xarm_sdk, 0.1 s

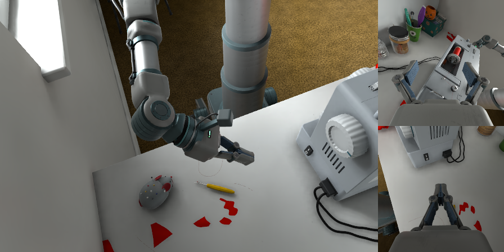R 385 -144 837, 33 73 -60, 93 -36 8, 0. L 484 251 1042, 36 -86 -36, -81 -47 33, 96. Camera 602 -247 1379, -52 1 -85, 25 96 -14
right.set_servo_cartesian([384.8, -143.7, 837.2, 172.1, -52.7, 75.3])
right.set_gripper_position(0)
left.set_servo_cartesian([484.1, 251.1, 1042.0, 136.9, -60.7, -20.6])
left.set_gripper_position(850)

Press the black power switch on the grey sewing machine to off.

right.set_servo_cartesian([394.1, -106.6, 815.8, 176.3, -50.5, 77.5])
left.set_servo_cartesian([483.9, 250.9, 1042.1, 137.0, -60.7, -20.7])
